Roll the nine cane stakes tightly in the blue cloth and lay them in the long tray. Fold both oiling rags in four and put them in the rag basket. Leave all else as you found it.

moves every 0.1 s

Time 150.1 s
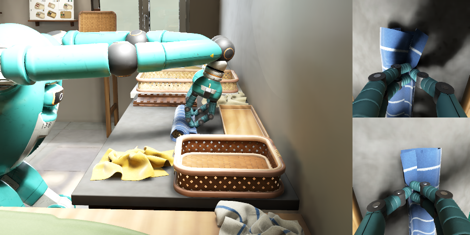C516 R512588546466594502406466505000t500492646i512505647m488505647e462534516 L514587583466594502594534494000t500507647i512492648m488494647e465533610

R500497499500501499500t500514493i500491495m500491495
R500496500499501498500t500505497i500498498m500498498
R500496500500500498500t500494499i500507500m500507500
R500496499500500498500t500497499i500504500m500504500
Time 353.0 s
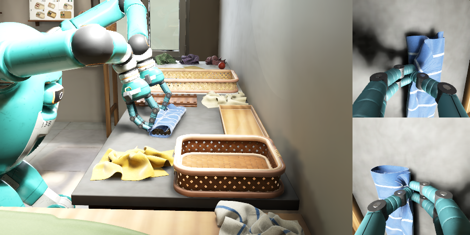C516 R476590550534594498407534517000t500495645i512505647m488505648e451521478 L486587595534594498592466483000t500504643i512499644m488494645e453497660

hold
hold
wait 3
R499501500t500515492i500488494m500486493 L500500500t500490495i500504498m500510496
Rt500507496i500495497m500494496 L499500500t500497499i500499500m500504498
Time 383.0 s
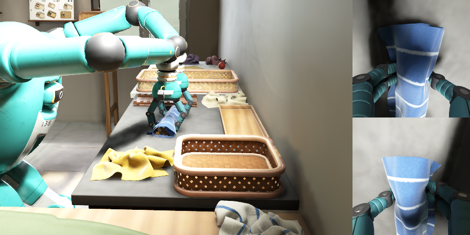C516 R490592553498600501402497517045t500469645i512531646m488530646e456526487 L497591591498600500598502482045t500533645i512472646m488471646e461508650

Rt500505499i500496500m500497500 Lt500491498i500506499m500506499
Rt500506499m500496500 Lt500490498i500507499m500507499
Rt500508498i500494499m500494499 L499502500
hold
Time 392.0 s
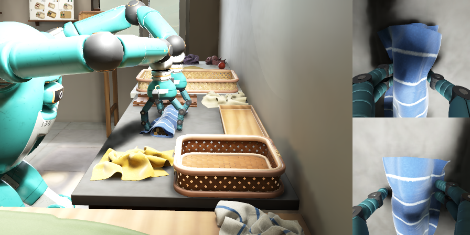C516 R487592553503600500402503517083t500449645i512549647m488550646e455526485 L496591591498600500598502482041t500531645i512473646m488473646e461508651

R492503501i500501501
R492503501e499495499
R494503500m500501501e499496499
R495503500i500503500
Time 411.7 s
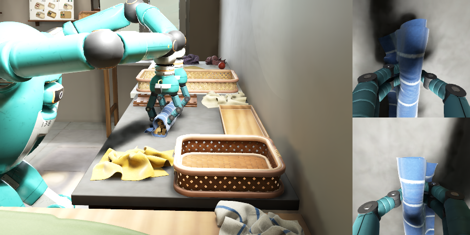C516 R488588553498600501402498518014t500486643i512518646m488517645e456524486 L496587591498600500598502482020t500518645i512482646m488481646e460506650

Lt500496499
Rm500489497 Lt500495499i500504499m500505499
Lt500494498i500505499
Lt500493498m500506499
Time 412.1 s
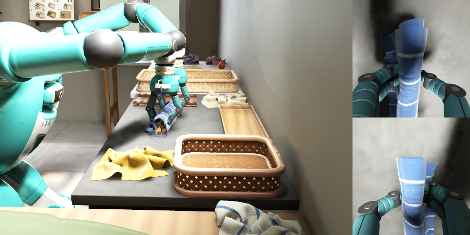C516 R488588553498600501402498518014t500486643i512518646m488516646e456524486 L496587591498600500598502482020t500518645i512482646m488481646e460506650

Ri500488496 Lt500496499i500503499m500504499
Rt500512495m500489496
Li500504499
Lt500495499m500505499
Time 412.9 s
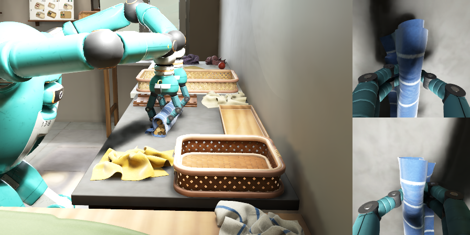C516 R488588553498600501402498518012t500487643i512516645m488516645e456524486 L496587591498600500598502482018t500518645i512482646m488482646e460505650

Lt500496499i500503500m500503500
hold
hold
Lm500504499
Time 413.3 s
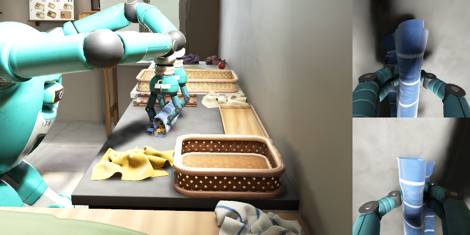C516 R488588553498600501402498518011t500487643i512516645m488516645e456524486 L496587591498600500598502482019t500518645i512482646m488481646e460505650

Li500504499
hold
hold
hold
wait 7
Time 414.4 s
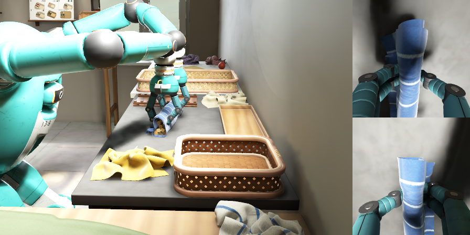C516 R488588553498600501402498518011t500487643i512516645m488516645e456524486 L496587591498600500598502482019t500518645i512482646m488482646e460505650

hold
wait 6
R501502500 L500502501
R501501500 L500501501
R501500500 L501500501
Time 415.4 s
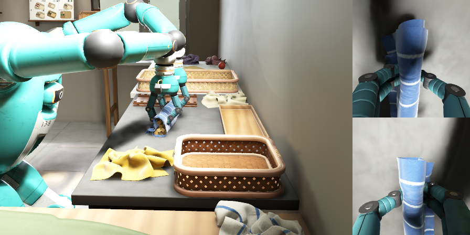C516 R488588553498600501402498518011t500487643i512516645m488516645e456524486 L496587591498600500598502482019t500518645i512482646m488482646e460505650

R500499499 L501498500
R500498499 L500497500
R500496500i500490497 L500497500
R500495500 L500496501t500495499m500504499
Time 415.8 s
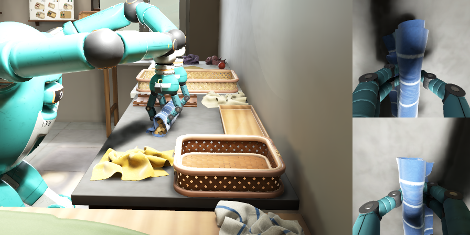C516 R488587553498600501402498518011t500487643i512515645m488515645e455524486 L496586591497600500598503482018t500518645i512483646m488482646e460505650

R500495500i500490497m500489497 L500495501t500494498i500504499m500505499
R500495500t500512495 L500494500t500493498i500505499
R500494499m500489496 L500494500t500492497i500506498m500506498
R500493499i500489496e499493501 L500493500t500494498
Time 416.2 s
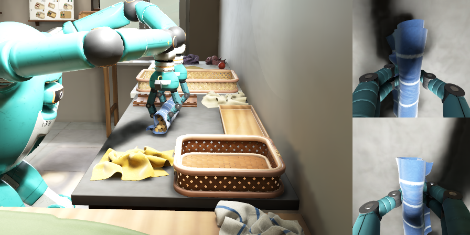C516 R488585553498600501402498518011t500487643i512515645m488515646e455523486 L496584591498600500598502482018t500517645i512482646m488482647e459504651

R500494500t500513495 L500493500t500496499i500504499m500504499
R500495500m500489496 L500494500
R500495500 L500496500
Rm500488496 Lt500494498i500505498m500505498
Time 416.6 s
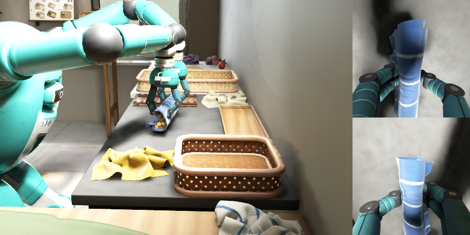C516 R488582553498600501402498518011t500487644i512515646m488515646e455521486 L496581591498600500598502482018t500517645i512482647m488482647e459503651

L500499500t500493498i500506498m500506498
Lt500492497i500507498m500507498
Rt500512495m500489496 Lt500494498i500505499m500506499
Rt500507497i500493498m500493497 Lt500495499i500504499m500504499
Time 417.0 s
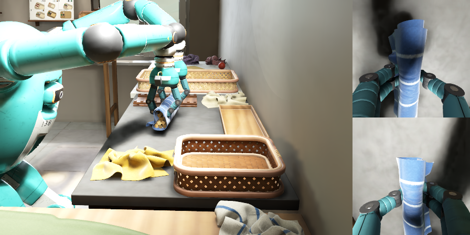C516 R488582553498600501402498518011t500487644i512515646m488515646e455521486 L496581591498600500598502482017t500517645i512483647m488482647e459503651

Rt500507498m500493498
Rt500508497 Lt500494498i500506498m500506498
Rt500505498i500495498m500494498 Lt500493497
Rt500503499i500497499m500497499 Lt500492497i500507498m500507498
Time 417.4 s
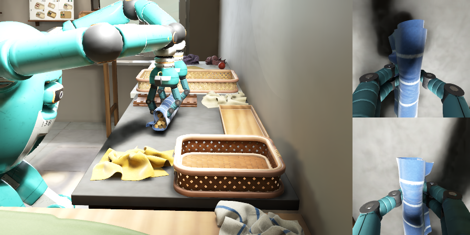C516 R488582553498600501402498518012t500486644i512515646m488515646e455521486 L496581591498600500598502482017t500517645i512483647m488482647e459503651

Lt500491497i500508498m500508498
Lt500490496m500509497
Rt500503499 Li500509497
Lt500488496i500510497m500510497
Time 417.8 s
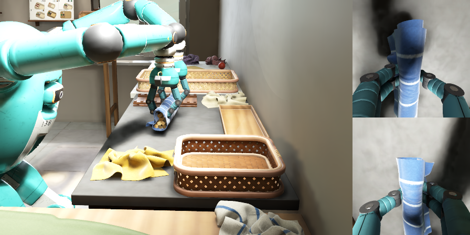C516 R488582553498600501402498518013t500486644i512516646m488515646e455521486 L496581591498600500598503482016t500517645i512483647m488483647e459503651

Lt500488495m500510496
Lt500487495i500511496m500511496
Lt500486494
Lt500485494i500512496m500512496
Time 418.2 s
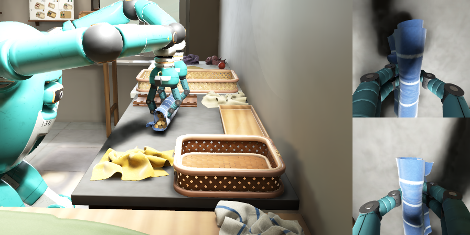C516 R488582553498600500402498518013t500486645i512516646m488515646e455521486 L496581591497600500598503482016t500517645i512484647m488483647e459503651

hold
Rt500504499i500496499m500496499
Rt500503499i500497499 Lt500485494i500513495m500513495
Li500514495
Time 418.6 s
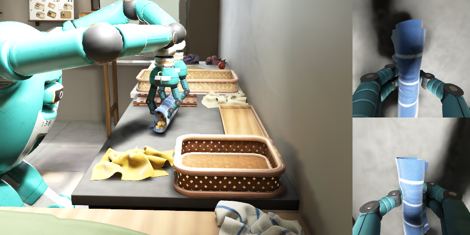C516 R488582553498600500402498518012t500486644i512516646m488515646e455521486 L496581591497600500598503482014t500515644i512484647m488484647e459503651

R500501500 L500500500
R500502500t500504499i500496499 L500502500
R500504500t500505498i500495498m500495498 L500504500
R500505500t500506498i500494498m500494498 L500505500
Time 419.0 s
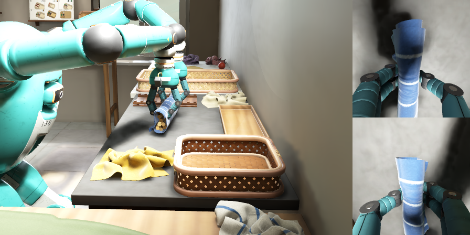C516 R488583553498600501402498518012t500486645i512516646m488515647e455521486 L496582591498600500598503482014t500514644i512484647m488484647e459503651

R500505500 L500506500
R500505500t500507498i500493498m500493498 L500506500
R500505500t500508497 L500505500
R500505500t500509497i500492498m500492497 L500504500m500514495
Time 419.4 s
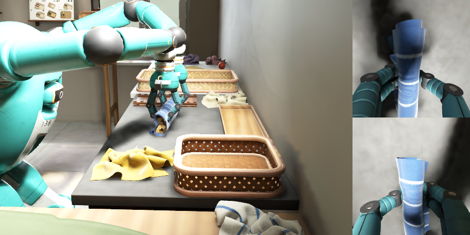C516 R488585553498600500402498518012t500486645i512515646m488515647e455523486 L496584591497600500598503482013t500514644i512483647m488484647e459504651

Rt500510496i500491497m500491497 L500503500
R500501500t500510496i500490497m500490497
Rt500511495i500490496m500489496
Rt500512495i500489496
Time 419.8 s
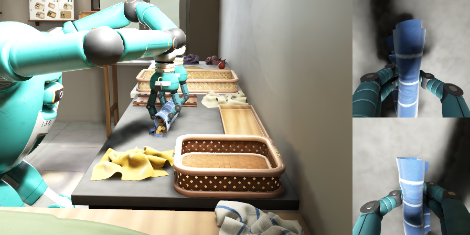C516 R488586553498600500402498518011t500487644i512515646m488515647e455523486 L496585591497600500598503482013t500514644i512484647m488484647e460505650

Rt500513494m500488495
R500501500t500514494i500488495m500487495
Rt500511495i500490496m500489496 Lt500488495i500512496m500511496
Rt500503498i500496498m500495498 L500500500t500496498i500506498m500505498
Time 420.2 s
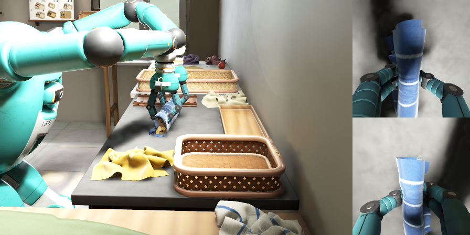C516 R488586553498600501402498518011t500487644i512515646m488515647e455523486 L496585591498600500598503482013t500514644i512484647m488484647e460505650

Rt500496501i500501500m500501500 Lt500503501i500500499m500500499
Rt500495501i500502500m500502500 Lt500504501i500498500m500498500
Rt500495501i500502500m500503500 Lt500504501
Rt500496501i500503500m500503500 Lt500504500i500498500m500498500
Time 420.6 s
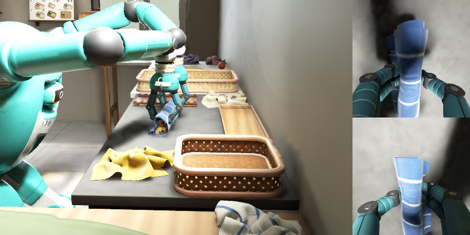C516 R488586553498600501402498518018t500482645i512517646m488517647e455523486 L496585591497600500598503482019t500519646i512482647m488482647e460505650

R500501500t500497500i500503500m500503500 L500501500t500504500i500497500m500497500
Lt500502500i500498500m500498500
R499501500t500497500i500503500m500503500 L499501500t500502500i500497500m500497500
Rm500503500 L499501500
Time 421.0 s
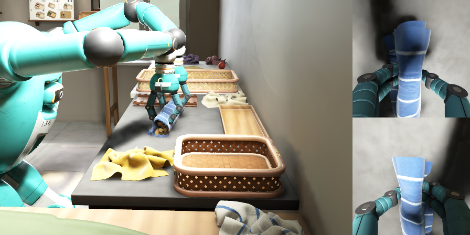C516 R488587553498600501402498518024t500479645i512520646m488520647e455523486 L496586591497600500598503482025t500522646i512480647m488479647e460505651

Ri500502500
Rt500499500i500502500m500502500 Lt500501500i500498500m500499500
R500501500t500498500i500503500m500503500 Lt500502500i500497500m500498500
Ri500502500m500501500 L500501500i500499500
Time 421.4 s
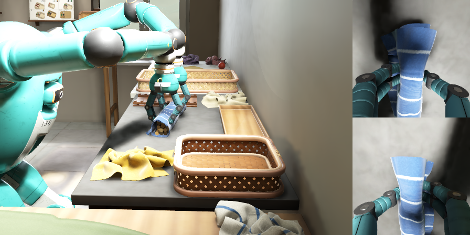C516 R488587553498600501402498518029t500477646i512522647m488523647e455523486 L496586591498600500598503482029t500524646i512477647m488478647e460505651

R500501500t500496500i500504500m500504500 Lt500504500i500496500m500496500
hold
hold
hold
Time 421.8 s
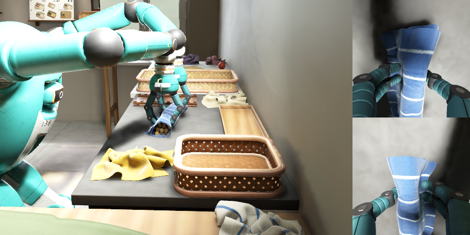C516 R488587553498600501402498518036t500473646i512526647m488526647e455524486 L496586591497600500598503482036t500527646i512474647m488474647e460505651

Rt500497500i500503500m500503500 Lt500503500i500497500m500497500
Rt500497500i500503500 L499500500m500497500
hold
hold
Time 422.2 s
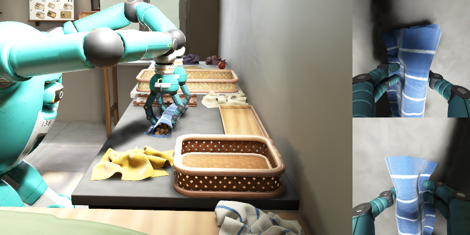C516 R488587553498600501402498518041t500470646i512529647m488529647e455524486 L496586591497600500598503482042t500530646i512471647m488471647e460505651

Rt500497500i500504500m500504500 Lt500503500i500497500m500496500
Ri500503500 Lm500497500
hold
hold
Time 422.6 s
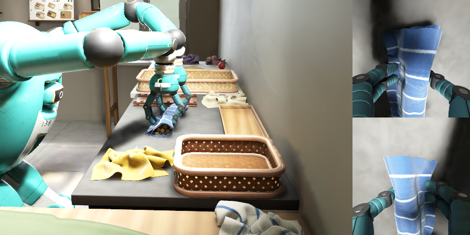C516 R488587553498600501402498518047t500467646i512532647m488532647e455524486 L496586591497600500598503482047t500533646i512469647m488468647e460505651

R499500500t500496500i500503500m500503500 Lt500503500i500496500m500497500
Lt500503500
Ri500503500 Lm500497500
Rt500499500 Li500499500
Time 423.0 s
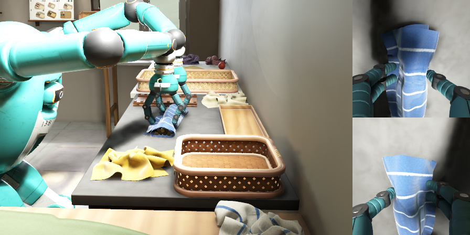C516 R488587553498600501402498518053t500464646i512534647m488534647e455523486 L496586591497600500598503482052t500535646i512466647m488466647e460505651

Rt500497500i500504500m500504500 Lt500504500i500497500m500496500
hold
hold
Li500498500
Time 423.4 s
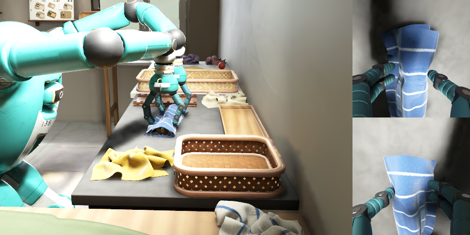C516 R488587553498600501402498518058t500462646i512537647m488537647e455524486 L496586591497600500598503482058t500539646i512463647m488463647e460505651

Rt500497500i500503500m500503500 Lt500503500i500496500m500497500
Rt500497500i500503500 Lm500497500
hold
hold
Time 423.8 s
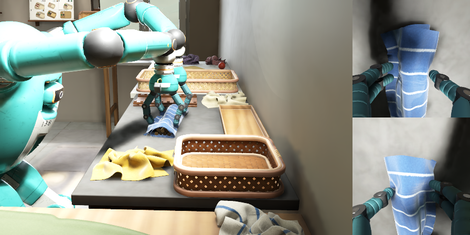C516 R488587553498600501402498518063t500459646i512540647m488540647e455524486 L496586591497600500598503482064t500541646i512460647m488460647e460505651

Rt500496500i500504500m500504500 Lt500503500i500497500m500496500
R500501500 L500501500t500503500
hold
Lt500502500i500498500
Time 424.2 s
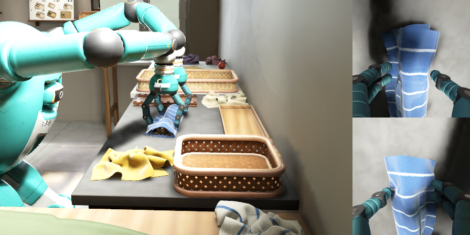C516 R488587553498600501402498518070t500456646i512543647m488543647e455524486 L496586591497600500598503482069t500544646i512458647m488457647e460505651

Rt500497500i500503500m500503500 Lt500504500i500496500m500497500
R500501500i500503500 L499501500
hold
Rt500498500i500502500m500502500 Lt500502500i500498500m500498500
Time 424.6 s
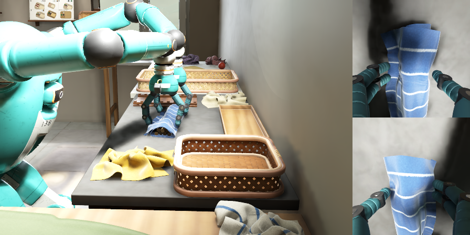C516 R488588553498600501402498518075t500453646i512545647m488545647e455524486 L495587591497600500598503482075t500547646i512454647m488455647e460505651

Rt500497500i500504500m500504500 Lt500503500i500497500m500496500
Rt500497500 L500501500
hold
R500501500 Lt500501500i500498500
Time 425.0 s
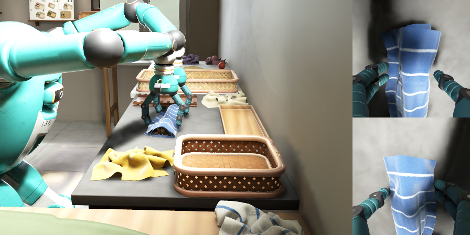C516 R488588553498600501402498518081t500451646i512548647m488548647e455524486 L495587591497600500598503482080t500549646i512452647m488452647e460505651

Rt500497500i500502500m500502500 Lt500503500i500497500m500498500
Ri500502500 Lm500498500
Rt500498500 Lt500502500
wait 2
R501500500t500499500i500502500m500502500 L501501500
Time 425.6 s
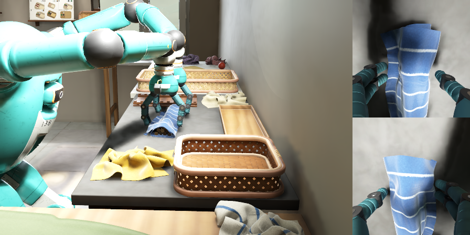C516 R488588553498600501402498518085t500448646i512550647m488550647e455524486 L495587591497600500598503482085t500552646i512449647m488450647e460505651

R503501499t500496500i500504500m500504500 L502502500t500498500
R505501499500500499500 L503502500t500499500i500501500m500501500
R506501499500500498500i500503500m500504500 L503502500t500498500i500502500m500502500
R506501499500500498500t500497500i500504500m500504500 L503502500t500496500m500503500
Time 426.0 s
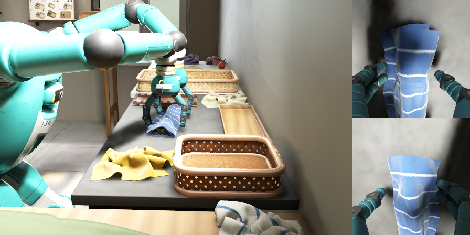C516 R489588553499600501402499518092t500445646i512554647m488554647e456524486 L496588591497600500598503482084t500551646i512449647m488450647e460506650

R505502499499500498500t500497500 L503503499500500499500t500498500i500502500
R505503500499500498500t500497500i500503500m500503500 L503503499t500497500i500502500m500502500
R504503500 L501504500t500492500i500507500m500506500
R502504500500500499500 L500504500t500501500i500501500m500501500
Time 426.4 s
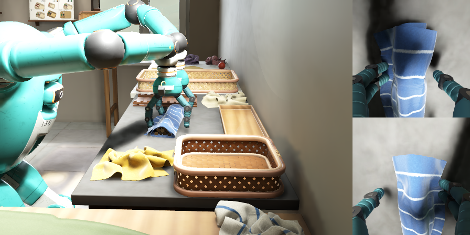C516 R492589552502600500402502518098t500442646i512557647m488557647e456525487 L498589591498600500598502482079t500548646i512452647m488452647e461507650

R501505500 L500505500t500496500i500505500m500505500
R501506500500500499500 L500505500t500501500i500501500m500501500
R501506500 L499505500t500498500i500503500m500503500
R500505500 L499504500m500501500
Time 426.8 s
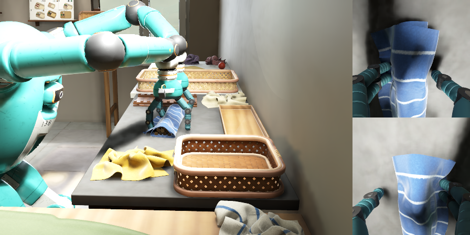C516 R492592552503600500402503518099t500441646i512557647m488558647e456526487 L497591591498600500598502482072t500545646i512456647m488456647e461508650

R500504500 L499503501t500496500i500503500m500503500
Lt500490499i500507499m500508499
Ri500501500 Lt500499500i500502500m500502500
Rm500500499 Lt500492499i500508500m500507500
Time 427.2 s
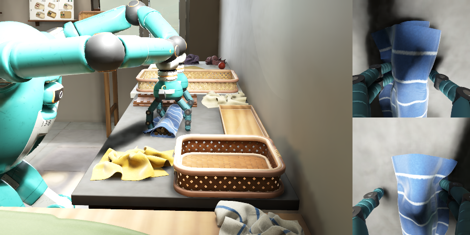C516 R492592552502600500402502518099t500441646i512558647m488558647e456526487 L497592591498600500598502482061t500539645i512460646m488461646e461508650

Lt500503500i500500501m500498500
Lt500501500i500502500m500501500
Lt500502500
Lt500497500i500502500m500502500
